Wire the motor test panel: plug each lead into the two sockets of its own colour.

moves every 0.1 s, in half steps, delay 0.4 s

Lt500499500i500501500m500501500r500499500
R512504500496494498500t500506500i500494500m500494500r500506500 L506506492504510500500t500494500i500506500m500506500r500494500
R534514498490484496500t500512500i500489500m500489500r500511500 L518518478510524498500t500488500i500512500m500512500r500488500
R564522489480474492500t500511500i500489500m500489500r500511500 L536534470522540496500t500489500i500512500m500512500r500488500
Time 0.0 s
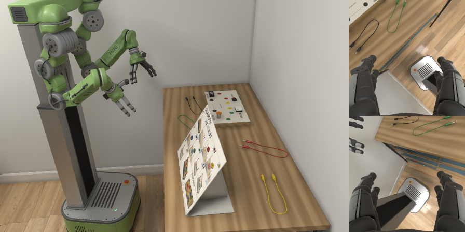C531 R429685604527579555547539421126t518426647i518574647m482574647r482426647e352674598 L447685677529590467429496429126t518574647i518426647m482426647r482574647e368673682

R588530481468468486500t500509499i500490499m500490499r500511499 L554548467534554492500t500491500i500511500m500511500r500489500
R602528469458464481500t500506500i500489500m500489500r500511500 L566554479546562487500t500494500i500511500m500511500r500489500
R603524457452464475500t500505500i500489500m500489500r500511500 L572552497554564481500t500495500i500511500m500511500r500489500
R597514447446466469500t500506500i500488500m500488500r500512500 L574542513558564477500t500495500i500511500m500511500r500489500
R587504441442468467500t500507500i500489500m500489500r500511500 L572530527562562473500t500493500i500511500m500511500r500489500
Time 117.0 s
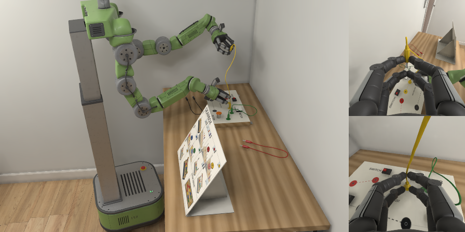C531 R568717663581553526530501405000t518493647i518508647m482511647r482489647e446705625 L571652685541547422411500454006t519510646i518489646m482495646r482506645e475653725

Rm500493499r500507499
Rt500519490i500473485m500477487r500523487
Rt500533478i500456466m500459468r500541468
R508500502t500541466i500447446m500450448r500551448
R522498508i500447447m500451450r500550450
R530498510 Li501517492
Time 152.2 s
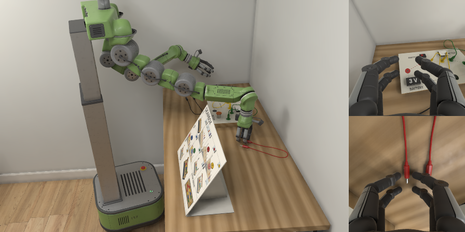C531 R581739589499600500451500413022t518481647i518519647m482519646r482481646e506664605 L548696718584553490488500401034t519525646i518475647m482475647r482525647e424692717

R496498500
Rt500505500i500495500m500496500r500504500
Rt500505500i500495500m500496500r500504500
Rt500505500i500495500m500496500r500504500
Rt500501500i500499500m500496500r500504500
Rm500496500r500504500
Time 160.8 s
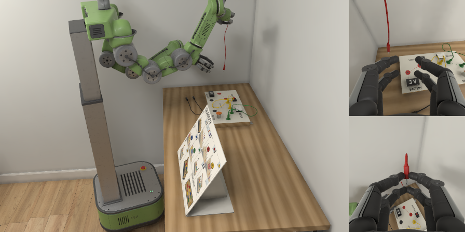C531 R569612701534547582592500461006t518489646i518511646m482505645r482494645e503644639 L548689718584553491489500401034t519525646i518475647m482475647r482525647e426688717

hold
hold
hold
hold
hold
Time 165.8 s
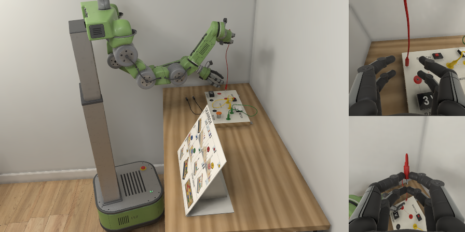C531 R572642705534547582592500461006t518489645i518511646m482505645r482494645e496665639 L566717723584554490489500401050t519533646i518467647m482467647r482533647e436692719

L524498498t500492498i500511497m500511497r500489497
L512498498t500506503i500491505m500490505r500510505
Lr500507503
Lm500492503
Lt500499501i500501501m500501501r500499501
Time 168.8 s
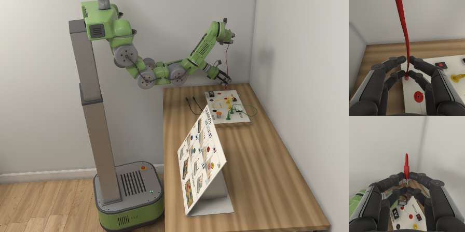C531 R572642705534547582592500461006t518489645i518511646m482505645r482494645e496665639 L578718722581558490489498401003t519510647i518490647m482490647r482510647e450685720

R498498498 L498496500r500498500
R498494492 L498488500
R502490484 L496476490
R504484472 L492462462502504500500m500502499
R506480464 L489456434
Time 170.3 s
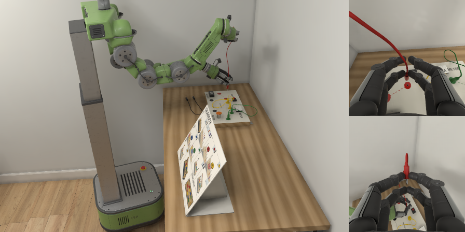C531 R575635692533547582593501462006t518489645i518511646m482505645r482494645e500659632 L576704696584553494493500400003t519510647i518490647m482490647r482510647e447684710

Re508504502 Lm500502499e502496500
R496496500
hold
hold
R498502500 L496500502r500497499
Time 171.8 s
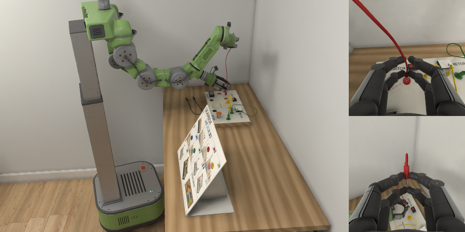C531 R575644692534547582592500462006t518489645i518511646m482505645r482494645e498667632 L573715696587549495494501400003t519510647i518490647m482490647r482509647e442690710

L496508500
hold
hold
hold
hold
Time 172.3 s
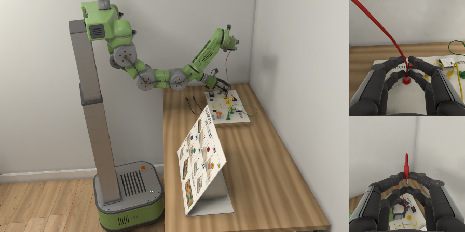C531 R575647692534547582592500462006t518489645i518511646m482505645r482494645e497669632 L574719696587549495494500400003t519510647i518490647m482490646r482510646e442691710

L498506502
L498510502
L498512502
L498510502
L496512502
L494516502
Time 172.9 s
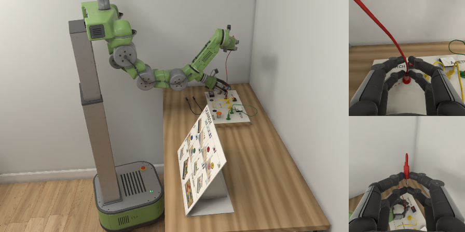C531 R575647692534547582592500462006t518489645i518511646m482505645r482494645e497669632 L573720696587549495494500400003t519510647i518490647m482490646r482510646e442691710

L494518502
Rt500509496i500485493 L494520502
hold
hold
L496506502t500503500i500497500m500499500r500500499
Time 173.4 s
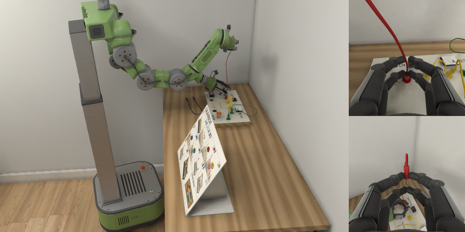C531 R575647692534547582592500462006t518489645i518511646m482505645r482494645e497669632 L573721696587548495494500400003t519510647i518490647m482490646r482510646e442692710

L498498502500498500500t500509500i500491500m500493500r500507500
Lt500512500i500487500m500487500r500513500
Li500490500m500486500r500514500
R496498500 L498494500m500492500r500509500
L496494500r500502500
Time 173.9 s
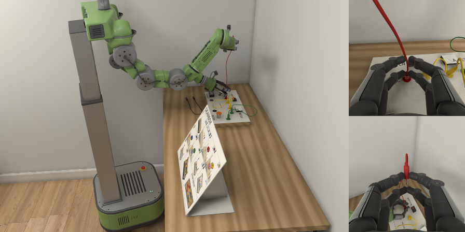C531 R575647692534547582592500462006t518489645i518511646m482505645r482494645e497669632 L573722696587548495494500400006t519511647i518489646m482490646r482511646e441692710

L488488500
L480482500
L470472502
L460464508
L456460531
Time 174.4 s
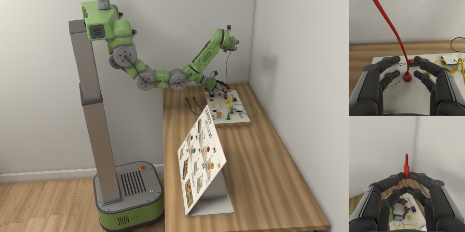C531 R575648692534547582592500462006t518489645i518511646m482505645r482494645e497669632 L573722696588548495494500400028t519522647i518478647m482477646r482524646e441692710

R496500498 L457460557
R492514488500502500500 L463462562
R486532474500506500500 L467468554
R468550462500508500500 L474474540
R448560461502502500500 L482482528
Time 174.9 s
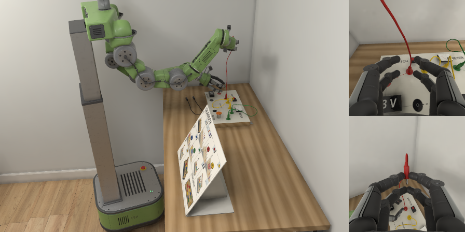C531 R575648692534547582592500462006t518489645i518511646m482505645r482494645e497669632 L565715699588548495494500400028t519522647i518478647m482477646r482523646e433693712

R426550485508482498500 L490490514
R410534515516460498500
R412524533528450496500
R420526539536450496500 L500500504
R434542537540460494500 L506494522500496500500
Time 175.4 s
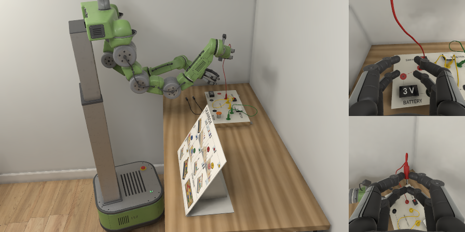C531 R567659684536546582592501460006t518489645i518511646m482505645r482494645e488679628 L557707712588548495494500400028t519522647i518478647m482477646r482523646e426693715

R448560531538472494500 L513486546500490500500
R464586520528482496500 L519472574498484500500
R476602512516490498500 L521458590498480502500
R488602506 L513438578496478504500
R494592502e490510500 L499420548496478504500e532476508
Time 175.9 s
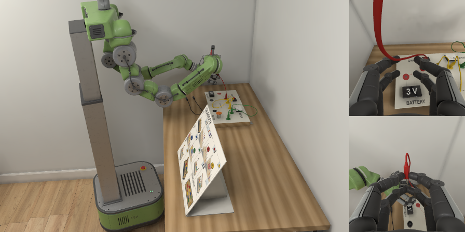C531 R546668693503519598600501497006t518489645i518511646m482505645r482494645e477690625 L558707715588548497496500400028t519522647i518478647m482477646r482523646e427693716

R496572498 L478416494494484504500e516480494
R496548496 L459422444494492504500
R496524498 L449434417494500504500
L445444407496504502500
L441456405496506502500
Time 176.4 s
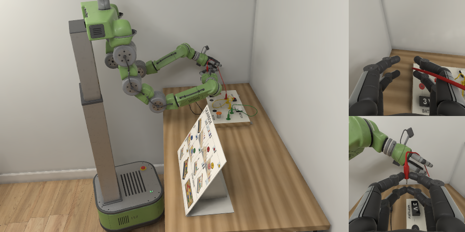C531 R542692696497509600600500503006t518489645i518511646m482505645r482494645e468698625 L561692733586550511514497401028t519522647i518478647m482477646r482523646e435688719

L437466407496508502500
L437476421496510500500
R498498500t500506498i500492497 L439486439496510500500
Rt500496503i500505504m500500501r500500501 L450496463498508500500
Rt500499503i500502504m500499501r500502501 L462502482
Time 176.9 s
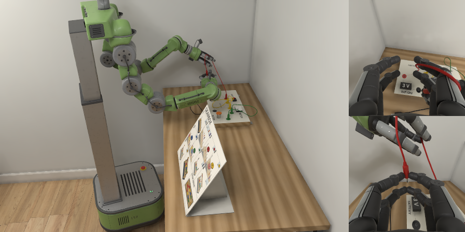C531 R542697695497509600600500503000t518493644i518505643m482505645r482494645e467699625 L547677710585553508513493401028t519522647i518478647m482477646r482522646e430685713

Rt500501502i500500503m500497501r500503501 L478502496500504502500t499501500
Rt500504501i500497501m500495500r500505500 L492500500
Rt500505500i500495500m500493499r500507499
Rt500506500i500493500
Rt500505499i500495499m500495498r500505498
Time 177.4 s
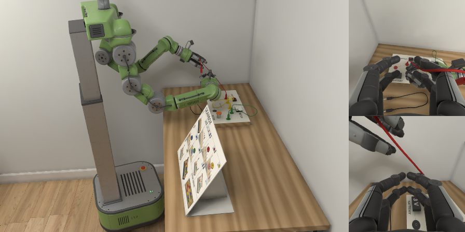C531 R542697695497509600600500503001t518491646i518508646m482507647r482493647e467699625 L535675699585553502507492401029t519522647i518478647m482477646r482522646e420686712

Rt500507497i500489495m500487495r500512495 Lt501500500
Rt500509495i500487493m500485493r500515493 Lt501499500
Rt500501497i500496496m500494496r500505496
Rt500488499i500510498m500510498r500491498
Rt500481499i500518499m500519498r500482498
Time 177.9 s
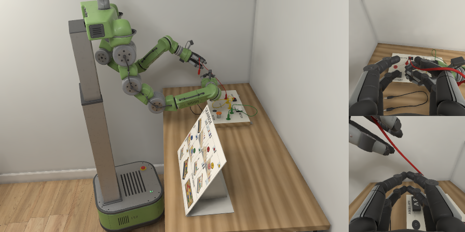C531 R542697695497509600600500503000t518494648i518506649m482506649r482494649e467699625 L535675699584553501506492401029t518523647i518478647m482477646r482522646e420686712

Rt500483500i500518500m500519499r500482499
Rm500513500r500487500
hold
hold
hold
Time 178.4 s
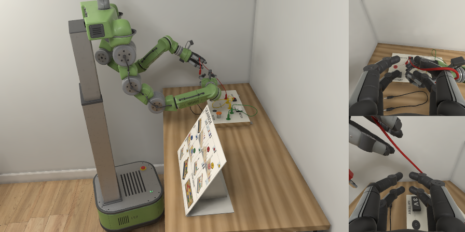C531 R542697695497509600600500503020t518481646i518516646m482516646r482484646e467699625 L535675699584554501506492401028t519522647i518478647m482477646r482522646e420686712

Ri500501500
hold
hold
R500502492t500503500i500498500m500498500r500503500
R502506482t500503499i500495499m500496499r500504499
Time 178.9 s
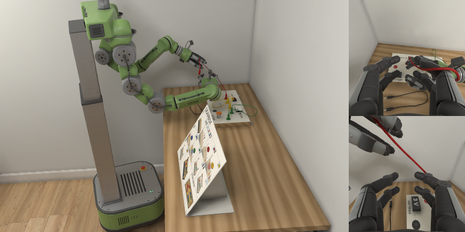C531 R542697695497509600600500503034t518475646i518524646m482525646r482475646e467699625 L535675699584553501506492401028t519522647i518478647m482477646r482522646e420686712

R504510466t500501500i500498500m500498500r500501500 Lt499501499
R503510450t500502499i500496499m500496499r500503499
R501502432t500506499i500491498m500491498r500509498 Lt499501500
R497494422t500501500i500498500m500498500r500502500
R495490416t500498501i500503501m500503501r500498501
R493490420502500500500 Lt501499500
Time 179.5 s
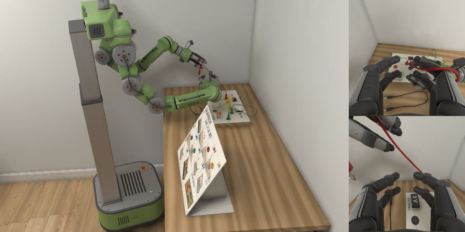C531 R543699691497509600600500503028t518477646i518522646m482522646r482478646e468699624 L535675699584553501506492401029t519522646i518478647m482477646r482522646e420686712

R479488442512504504500i500504501
R464484470522508510500
R450482491532512512500
R444480501536516512500
R446482505534514512500
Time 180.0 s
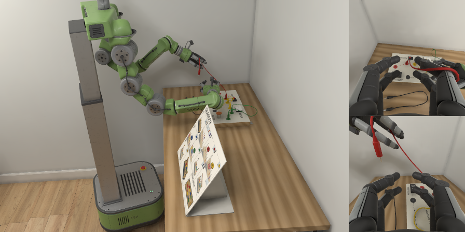C531 R543698671498508600600499502027t518478646i518520646m482521646r482479646e467698617 L535675699585553501506492401029t518523646i518478647m482477646r482522646e420686712

R452484507530512512500
R464488504524510508500
R474490502518506506500
R486494502510502502500
Lt500500501
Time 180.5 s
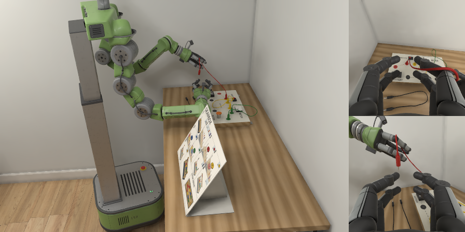C531 R531693667510483598599510492029t518477646i518522647m482522646r482478646e449704619 L535675699585553501506492401029t519523646i518478647m482477646r482522646e420686712

hold
R498500500500500500500
hold
R498498506
R500492518502500500500
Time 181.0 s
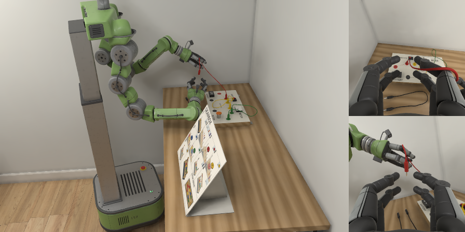C531 R526691668516471594598516488029t518477646i518522647m482522646r482478646e440705620 L535675699584553501506492401029t519523647i518478647m482477646r482522646e420686712

R502488530 Lt500500499
R502488540502500498500
R504488540502500498500
R502488534
R500490522502500500500 Lt499500500
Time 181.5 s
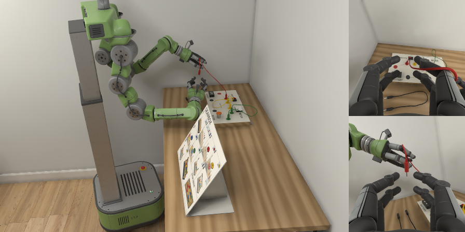C531 R526690669516470594598516488029t518477646i518522647m482522646r482478646e440705621 L535675699584553501506492401029t519523647i518478647m482477646r482522646e420686712

R498496510
hold
hold
Rt500504500i500496500m500496500r500504500
Rt500505500i500495500 Lt501500500
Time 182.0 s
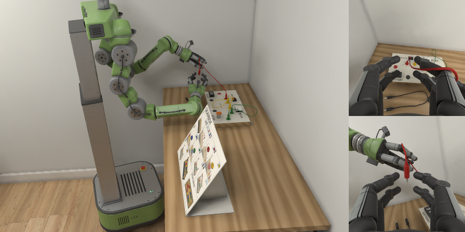C531 R528687678515468594598516489029t518477646i518522647m482522646r482478646e441705621 L535675699584553501506492401029t518523646i518478647m482477646r482522646e420686712

Ri500495500m500495500r500504500
Rt500505500i500495500m500496500r500504500
Rt500505500i500495500m500496500r500504500
Rt500505500i500495500m500496500r500504500
Rt500505500i500495500m500496500r500504500
Rt500505500i500495500m500495500r500504500
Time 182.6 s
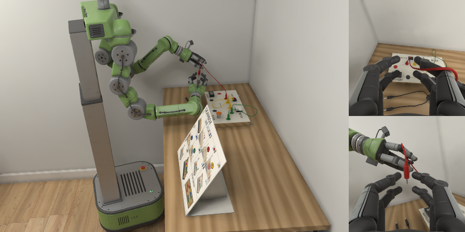C531 R528687678516468593598516489020t518482646i518518647m482519646r482482646e441705621 L535675699584553501506492401029t518523646i518478647m482477646r482522646e420686712

Rt500505500i500495500m500495500r500504500
Rt500499500i500499499m500495500r500504500
Rm500495500r500504500
Rm500495500r500504500
Rm500495500r500505500
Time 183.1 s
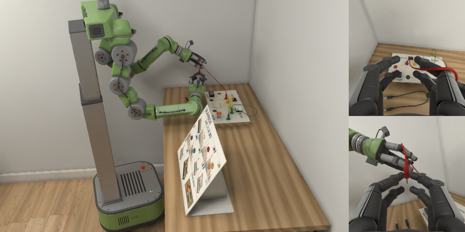C531 R528687678516468593598516489008t518489647i518512647m482513646r482487646e441705621 L535675699584553501506492401029t519523646i518478647m482477646r482522646e420686712

Rt500501500m500499500r500502500
Rt500506498i500493498m500494497r500506497
Rt500510496i500487495m500488494r500512494
Rt500507497i500491497m500492496r500508496 Lt500499501
Rt500504499i500494498m500491496r500509497
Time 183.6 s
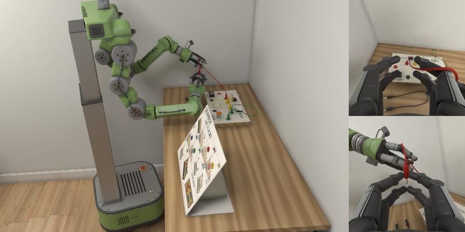C531 R528687678516468593598516489008t518487647i518512646m482506647r482492647e441705621 L535675699584553501506492401029t519523646i518478647m482477646r482522646e420686712

Rt500498501i500503502m500499500r500500501
Rt500502501i500499502r500502500
Rr500503500
Rt500504501 Lt499501499
Rt500503498i500495497m500493497r500507497
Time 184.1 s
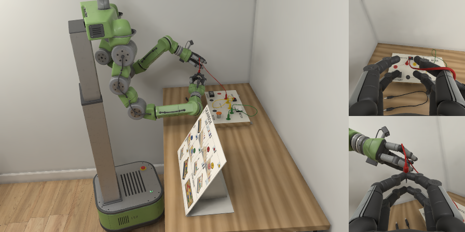C531 R528687678516468593598516489000t518493645i518506645m482505646r482494646e441705621 L535675699584553501506492401028t519522647i518478647m482477646r482522646e420686712

Rt500504498i500493497m500491497r500509497
Rt500508496i500486494m500485494r500514494
Rt500510495i500485493m500484492r500516492
Rt500504497i500493496m500492495r500508495 Lt501500500
Rt500495499i500505499m500504498r500496498
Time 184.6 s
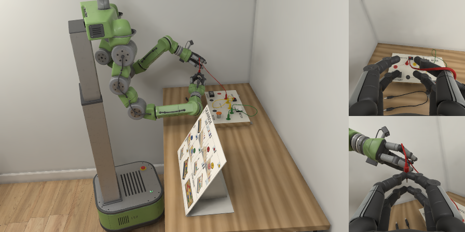C531 R528687678516468593598516489000t518494647i518506647m482506647r482494647e441705621 L535675699584553501506492401029t518522647i518478647m482477646r482522646e420686712

Rt500489500i500512500m500512499r500488499
Rt500490501i500512501m500512500r500488500
Rt500493501m500509501r500491501
hold
hold
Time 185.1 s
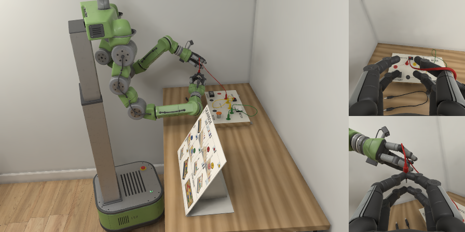C531 R528687678516468593598516489000t518491645i518507645m482507646r482493646e441705621 L535675699584553501506492401029t519523646i518478647m482477646r482522646e420686712

R498498502
R498498506
R498498508
hold
hold
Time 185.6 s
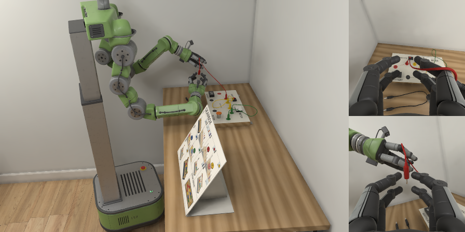C531 R528687678516468593598516489019t518482647i518517647m482518646r482482646e441705621 L535675699584553501506492401029t519523646i518478647m482477646r482522646e420686712

hold
Rt500503500i500497500m500497500r500503500
R498498502t500505500i500495500m500496500r500505500
Rt500505500i500495500m500496500
Rt500505500i500495500m500496500r500505500
R498498500t500505500i500495500m500496500r500505500
Rt501500500i500499500m500496500r500505500 Lt499500500
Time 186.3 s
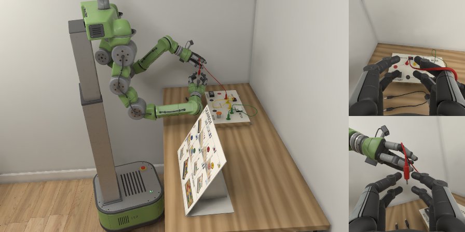C531 R528687679516468593598516489018t518483647i518517647m482517646r482483646e441705621 L535675699584553501506492401029t519523646i518478647m482477646r482522646e420686712

Rt500499499m500495500r500505500
Rt500499499m500495500r500505500
Rm500495500r500505500 Lt500500501
Rt500501500i500497499m500499500r500501500
Rt500505498i500491497m500494497r500506497
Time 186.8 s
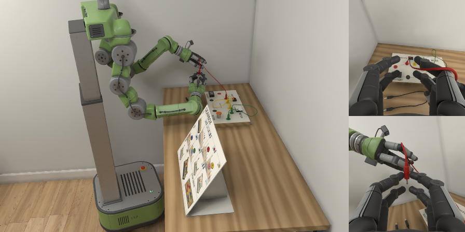C531 R528687680516468593598516489010t518488647i518513648m482511646r482490647e441705621 L535675699584553501506492401029t518523646i518478647m482477646r482522646e420686712

Rt500510496i500485493m500488493r500512493
Rt500512495i500483492m500485492r500516491
Rr500515492
Rt500512495 Lt501500499
hold
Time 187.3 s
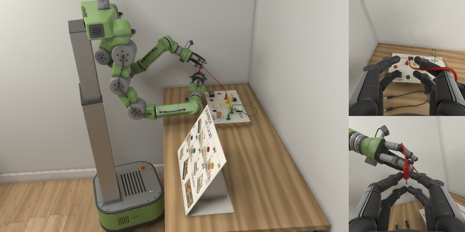C531 R528687680516468593598516489009t518487647i518512647m482507647r482494647e441705621 L535675699584553501506492401029t518523647i518478647m482477646r482522646e420686712

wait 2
L498506500502500502500t500506500i500494500m500495500r500505500
L498512502502502504500t500513499i500489500m500490500r500511500
L500520502502504506500t500516500i500485500m500485500r500515500
R500498500 L500524502504504508500t500510500
R508496498496500498500 L500526500504502510500m500493500
